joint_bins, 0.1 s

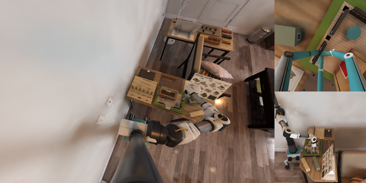R joints 65 69 -97 92 76 -63 -54, 492 -518 58, -1 -5 -100, 14 99 -5, 3, tips 0 -11 198, 4 5 197, -4 5 197. Torso joints 509. Base. Camera 30 -1 1212, 35 8 -93, 20 -98 -1

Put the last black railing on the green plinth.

128 127 128 128 128 128 129 7 128 128 128 128 128 128 128 128 128 128 128 128 128
